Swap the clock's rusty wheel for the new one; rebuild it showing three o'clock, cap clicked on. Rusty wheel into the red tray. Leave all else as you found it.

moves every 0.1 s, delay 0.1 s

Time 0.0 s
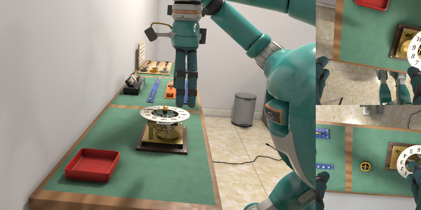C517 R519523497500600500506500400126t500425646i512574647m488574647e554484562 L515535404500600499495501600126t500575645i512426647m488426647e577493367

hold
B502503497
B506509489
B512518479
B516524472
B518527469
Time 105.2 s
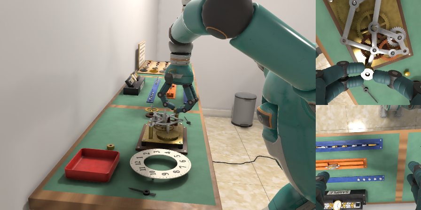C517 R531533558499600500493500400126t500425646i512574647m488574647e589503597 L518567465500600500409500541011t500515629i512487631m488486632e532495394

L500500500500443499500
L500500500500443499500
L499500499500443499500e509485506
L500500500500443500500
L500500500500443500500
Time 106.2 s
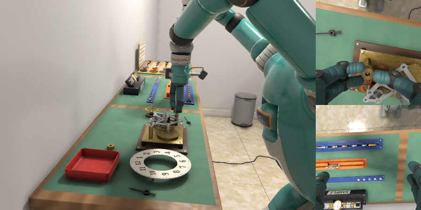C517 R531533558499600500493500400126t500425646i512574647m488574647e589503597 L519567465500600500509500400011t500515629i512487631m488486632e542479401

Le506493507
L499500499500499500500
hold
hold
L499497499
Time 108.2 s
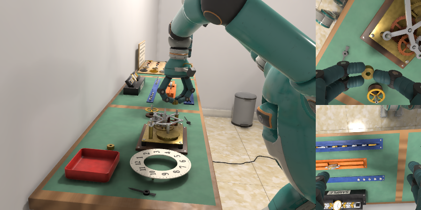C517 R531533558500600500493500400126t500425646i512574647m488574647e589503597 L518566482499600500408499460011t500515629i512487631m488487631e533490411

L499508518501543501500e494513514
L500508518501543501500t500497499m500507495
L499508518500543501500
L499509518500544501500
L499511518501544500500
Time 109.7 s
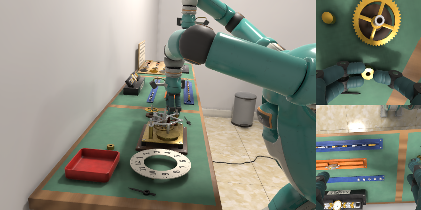C517 R531533558499600500493500400126t500425646i512574647m488574647e589503597 L517584503500600502483498598012t500515628i512487630m488486630e525514429

hold
L500503499t500498500m500505498
Lt500499500i500501500m500502499
Lt500501500i500499500m500499500
Lt500502500i500498500m500498500
Lt500504500i500496500m500496500
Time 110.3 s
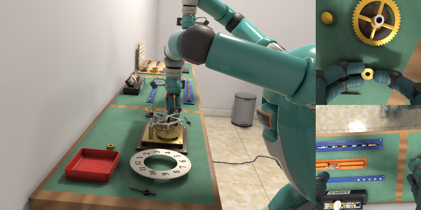C517 R531533558500600500493500400126t500425646i512574647m488574647e589503597 L517584503500600502483499599012t500515628i512487630m488486630e525514429

Lt500505501i500495500m500495500
Lt500508501i500491500m500492500
Lt500506501
Lt500504501
hold
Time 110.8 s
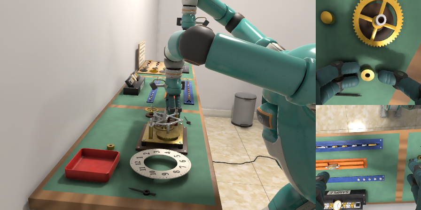C517 R531533558500600500493500400126t500425646i512574647m488574647e589503597 L517585503500600501483499599028t500523629i512478630m488478630e525514430

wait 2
L500499500
L500494500
L500487499500501500500
L498479492500508500500
L496473483500516500500
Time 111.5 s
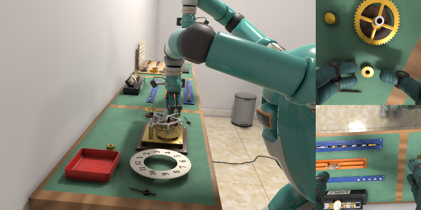C517 R531533558500600500493500400126t500425646i512574647m488574647e589503597 L517582503500600501483499599032t500525629i512476630m488476630e525513429

L494471469500528500500
L492472457500539500500
L491476452500544501500
L491480451500546501500e502494454
L491483451499547500500
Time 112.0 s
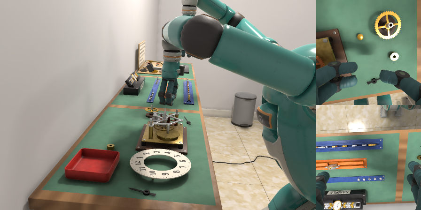C517 R531533558499600500493500400126t500425646i512574647m488574647e589503597 L513567485500600501540499592032t500525629i512476630m488476630e524508411

L492484452499546500500
L491487453500545501500
L491491455500542501500
L494496464499534500500
L496501475499525500500
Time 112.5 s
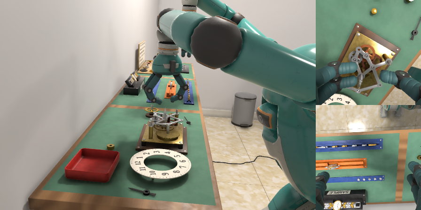C517 R531533558499600500493500400126t500425646i512574647m488574647e589503597 L509559458500600501595500530032t500525629i512476630m488476630e528509386

L497511487500514500500
L499520496e500506495
L500522500
L500519500
L500514500
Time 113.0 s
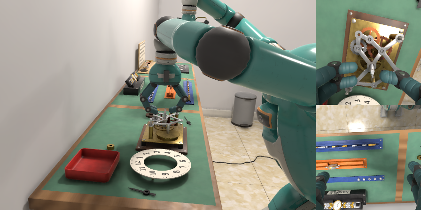C517 R531533558499600500493500400126t500425646i512574647m488574647e589503597 L507566451500600500600500506032t500525629i512476630m488476630e529513380

L500509501
L500505501
hold
hold
hold
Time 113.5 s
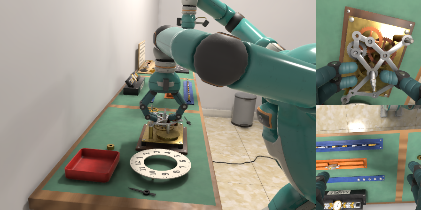C517 R531533558500600500493500400126t500425646i512574647m488574647e589503597 L508571452500600500600500507032t500525629i512476630m488476630e528515380

Lt500494500i500505500m500505500
hold
Lt500495500i500505500m500505500
Lt500500501i500505500m500505500
Lt500503500i500505500m500505500
Li500505500m500502500
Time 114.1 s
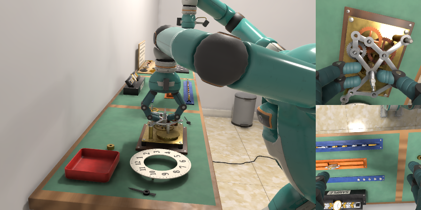C517 R531533558499600500493500400126t500425646i512574647m488574647e589503597 L508570452500600500600500507021t500521630i512483630m488482630e528515380

Li500505500m500499500
Lt500498500i500500499m500501500
Lt500496499i500501499m500502499
Lm500503499
L500498500
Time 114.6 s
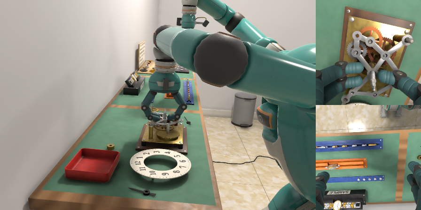C517 R531533558500600500493500400126t500425646i512574647m488574647e589503597 L507570452500600500600500507020t500521629i512485630m488484630e528515380

L500494500t500497499i500502499
L500487500
L500480500t500496499i500504499m500504499
L500476500
L500475500t500495498i500504499m500504499
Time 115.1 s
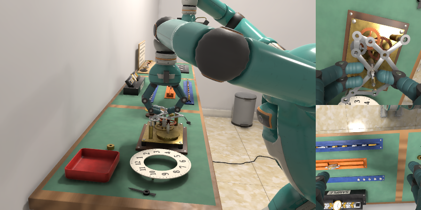C517 R531533558500600500493500400126t500425646i512574647m488574647e589503597 L508564452500600500600500507018t500520630i512486630m488485630e529513380

L493478501
L482483504499499500500t500494496i500504498m500504498
L468492507499497500500
L454505509500496500500e491503525
L448518510500495501500
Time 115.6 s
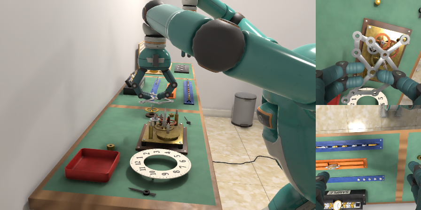C517 R531533558499600500493500400126t500425646i512574647m488574647e589503597 L497556454500600500600500509018t500521630i512486630m488485630e528510385

L449527510499495501500
L456536509499497501500
L465543507499497501500
L476543504
L487537502
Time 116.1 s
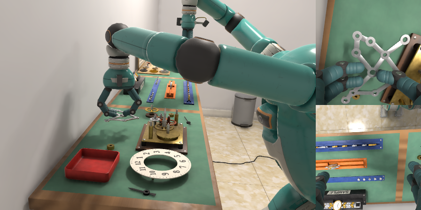C517 R531533558500600500493500400126t500425646i512574647m488574647e589503597 L474573459501600498599500517018t500521630i512486630m488485630e522519402

L496528501
L499520501
L500512500
hold
hold
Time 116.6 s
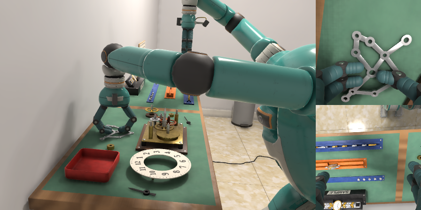C517 R531533558499600500493500400126t500425646i512574647m488574647e589503597 L471585459500600498599500517018t500520629i512485631m488485631e520526404

L500501500
hold
Lt500497499i500502499m500503499
Lt500500501i500501500m500501500
Lt500502500i500499500m500498500
Lt500503500i500497500m500497500
Lt500504500i500495500m500495500
Lt500507500i500489500m500489500
Lt500504500i500488500m500489500
Li500489500m500490500
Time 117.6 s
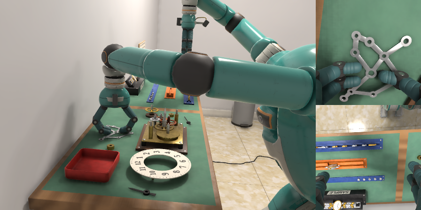C517 R531533558500600500493500400126t500425646i512574647m488574647e589503597 L472585459500600498599500517027t500525629i512481630m488480631e520526403

hold
hold
L500498500t500500501
L500495500i500500501
L502485500500497500500i500503500m500503500
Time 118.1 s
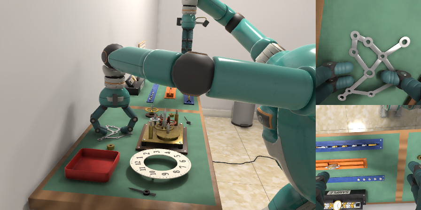C517 R531533558500600500493500400126t500425646i512574647m488574647e589503597 L472585459500600498599500517039t500527629i512470630m488471630e520526403

L506473500500491500500i500504500m500504500
L514467501501482500500
L524469501501470500500i500502500
L532474500500460500500e508478481
L536481500500455499500e508479482
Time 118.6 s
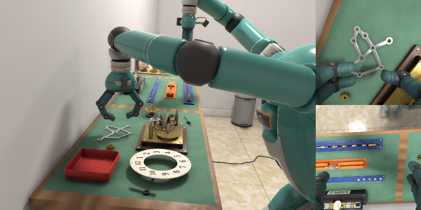C517 R531533558500600500493500400126t500425646i512574647m488574647e589503597 L478572459500600499590501543036t500527630i512474630m488474630e522519399

L538487500501452499500
L538493500501451499500
L534498500500456499500
L527503500500465499500
L518510500500477499500
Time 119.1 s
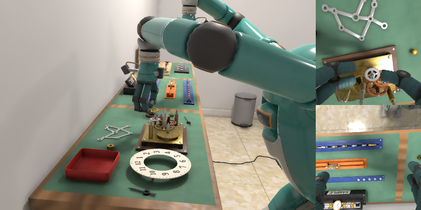C517 R531533558500600500493500400126t500425646i512574647m488574647e589503597 L498565459499600500526500596035t500527630i512474630m488474630e526510390

L507517500500490499500e500503497
L501518500e499504500
L500514500500500500500
L500508500
hold
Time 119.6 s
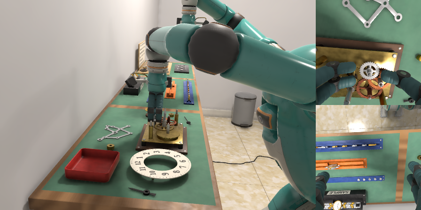C517 R531533558500600500493500400126t500425646i512574647m488574647e589503597 L502573459500600500505500600035t500527630i512474630m488474630e526512388

hold
hold
Lt500496500i500505500m500505500
hold
Li500505500m500505500
Lt500497500i500505500m500505500
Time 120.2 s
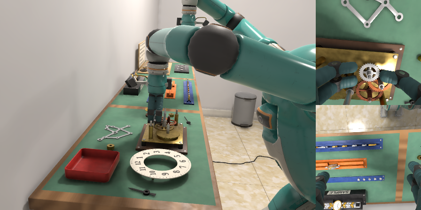C517 R531533558500600500493500400126t500425646i512574647m488574647e589503597 L502574459500600500505500600030t500524630i512477630m488478630e526512388

Li500505500m500505500
Lt500502499i500505500m500505500
Li500505500m500505500
Lt500502500i500505500m500505500
Li500500501m500505500
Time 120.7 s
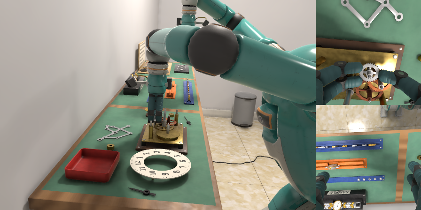C517 R531533558500600500493500400126t500425646i512574647m488574647e589503597 L502574459500600500506500600022t500524629i512484631m488485630e526512388

Lt500498500i500501500m500501500
Lt500494499i500502499m500501499
Li500503498
L500498501t500495498i500504498m500503498
L500495500t500496499
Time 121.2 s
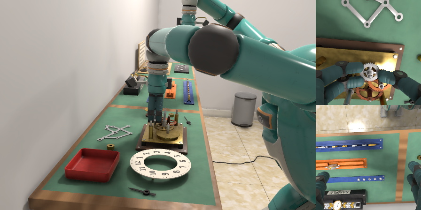C517 R531533558500600500493500400126t500425646i512574647m488574647e589503597 L502573459500600500506500600019t500522629i512485631m488487630e526512388

L500487500m500504499
L500479500
L500474500
L500474500
L496478506
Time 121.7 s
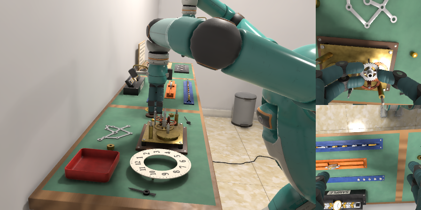C517 R531533558500600500493500400126t500425646i512574647m488574647e589503597 L502565459500600500505500600018t500522630i512486630m488487631e527509388

L490487516
L483499529500501500500
L477512540500502500500
L474523545
L475530544499501501500
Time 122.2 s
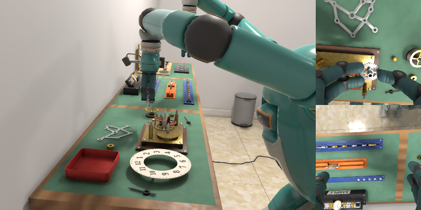C517 R531533558500600500493500400126t500425646i512574647m488574647e589503597 L495561471500600500507500600018t500522630i512486630m488487631e524509402

L479531536
L485529526500501501500
L491525515
L497518505
L500511501
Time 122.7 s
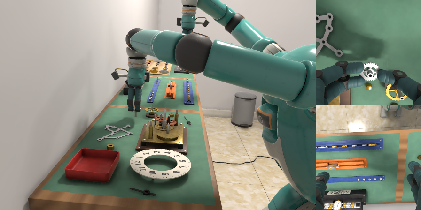C517 R531533558500600500493500400126t500425646i512574647m488574647e589503597 L486576488500600499509501600018t500522630i512486630m488487631e522519424

L500505500
hold
hold
Lt500498499i500501500m500502499
Lt500500501i500501500m500501500
Lt500502500i500498500m500498500
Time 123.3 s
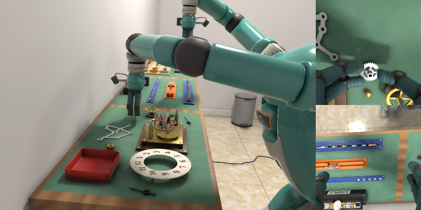C517 R531533558499600500493500400126t500425646i512574647m488574647e589503597 L486579488500600499509501600018t500522630i512486631m488487631e522520424

Lt500503500i500497500m500497500
Lt500504500i500495500m500495500
Lt500507499i500490500m500489500
Lt500509500i500487500m500485500
Lt500506500m500488500
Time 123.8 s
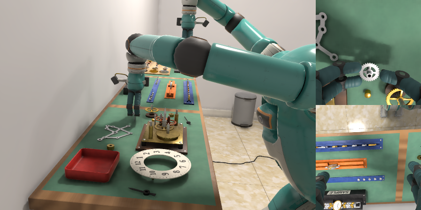C517 R531533558500600500493500400126t500425646i512574647m488574647e589503597 L485579488500600499509501600028t500526630i512480631m488482631e522520424

Lt500502500
hold
L500495500
L500487500
L503481495500504500500e502487494
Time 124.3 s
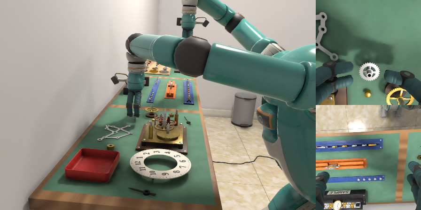C517 R531533558500600500493500400126t500425646i512574647m488574647e589503597 L486578488500600499509501600045t500532630i512470631m488470631e522520424

L510481488500510500500e501485483
L518482479500517500500e500486470
L525483470500524500500e501487458
L530482464501529500500
L532487462500531499500
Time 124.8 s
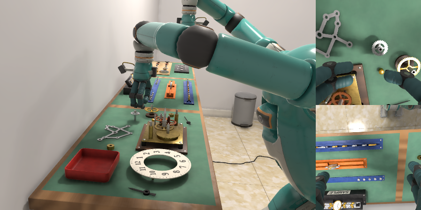C517 R531533558499600500493500400126t500425646i512574647m488574647e589503597 L493568479499600499533501594045t500532630i512470631m488470631e523512411

L528494466500528499500
L522504475500521499500
L514514484500513499500
L506520494
L501520499
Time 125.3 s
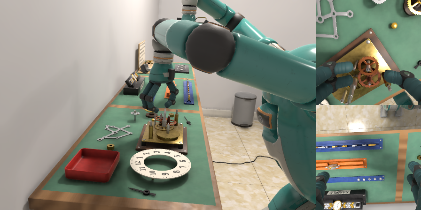C517 R531533558499600500493500400126t500425646i512574647m488574647e589503597 L506568464499600500570500571045t500532630i512470631m488470631e525512391

L499515500
L500509500
hold
L500501500
hold
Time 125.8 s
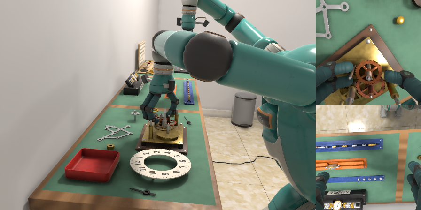C517 R531533558500600500493500400126t500425646i512574647m488574647e589503597 L506574463500600500571500571045t500532630i512470631m488470631e524516391

hold
Lt500493500i500505500m500505500
hold
Li500505500m500505500
Lt500502500i500505500m500505500
Li500505500m500505500
Li500505500m500505500
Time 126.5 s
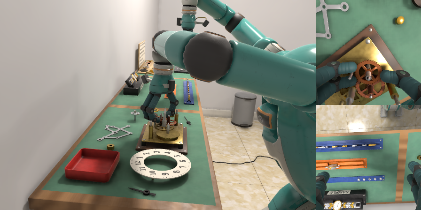C517 R531533558499600500493500400126t500425646i512574647m488574647e589503597 L507574463500600500571500571034t500526630i512476631m488475631e524516391

Li500505500m500505500
Li500501500m500505500
Lt500497499i500501499m500501499
Lt500494498i500502498m500502498
L500498501i500503499
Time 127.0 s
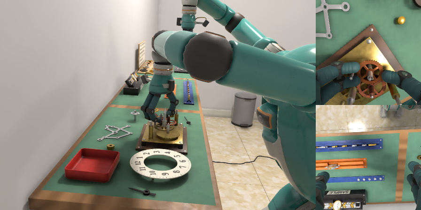C517 R531533558500600500493500400126t500425646i512574647m488574647e589503597 L506574463500600500571500571031t500528630i512480630m488480631e524516391

L500494501i500503499m500503499
L500486500i500504499
L500478500
L500474500e504485502
L500475500
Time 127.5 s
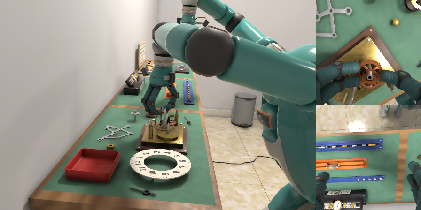C517 R531533558500600500493500400126t500425646i512574647m488574647e589503597 L506567463500600500571500571029t500526630i512480630m488481630e525513391

L502478506499503500500
L507485515499506500500
L513497527500511500500
L518510538500515500500
L519522541500517500500
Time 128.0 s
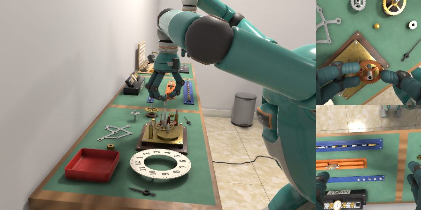C517 R531533558500600500493500400126t500425646i512574647m488574647e589503597 L511560472500600500579500561029t500526630i512480630m488481630e525508397

L518531538500516501500
L514533529500512501500e496512527
L509531518500507500500
L504524508500503500500
L502518502
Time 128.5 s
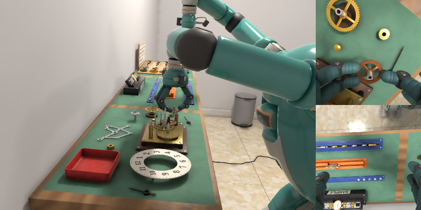C517 R531533558499600500493500400126t500425646i512574647m488574647e589503597 L518576488499600499591501542029t500527630i512480630m488481630e522515413

L500511500
L500505500
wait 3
Lt500498500i500502500m500501500
Lt500499500i500501500m500501500
Lt500502500i500498500m500498500
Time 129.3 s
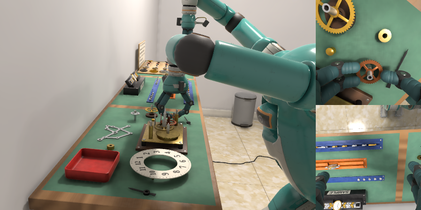C517 R531533558500600500493500400126t500425646i512574647m488574647e589503597 L518580488499600499591501542029t500527630i512480631m488481630e522518414

Lt500503500i500497500m500497500
Lt500505500i500495500m500495500
Lt500507500i500490500m500489500
Lt500505500i500490500
Lm500492500
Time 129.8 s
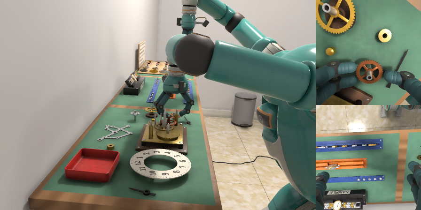C517 R531533558500600500493500400126t500425646i512574647m488574647e589503597 L518580488499600499591501542043t500533630i512473631m488473631e522518414

hold
hold
L500498500t500499501
L500495500m500500501
L500491500t500499500
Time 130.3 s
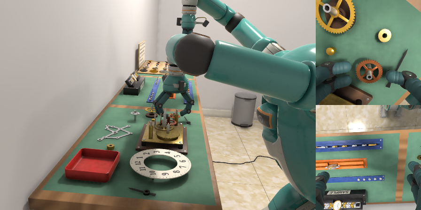C517 R531533558500600500493500400126t500425646i512574647m488574647e589503597 L518580488499600499591501542049t500534630i512468631m488467631e522518414

L500486500
L499479498500498500500
L499471495500494500500
L498465490500484500500
L496462483500473499500
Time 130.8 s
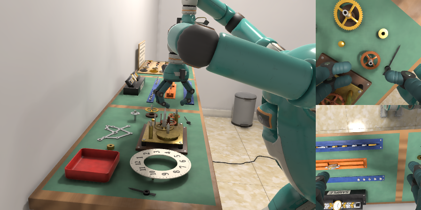C517 R531533558500600500493500400126t500425646i512574647m488574647e589503597 L518568486499600499587501549049t500533630i512468631m488468632e523513413

L495464477500464499500
L495470474500458500500e510477476
L495477472500455500500e511478476
L494484472500455499500
L494493472500456499500
